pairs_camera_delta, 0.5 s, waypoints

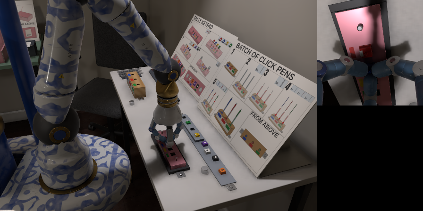R 29 120 899, 2 86 52, 92 19 -34, 7, tips 0 -12 132, 10 6 132, -10 6 132. Camera 596, -2 -86 -52

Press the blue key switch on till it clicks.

position x=+0 y=+10 z=+5 grip=-7 thumb thumb_x=+0 thumb_y=+3 thumb_z=-2 index index_x=-5 index_y=-3 index_z=-3 middle middle_x=+5 middle_y=-3 middle_z=-3
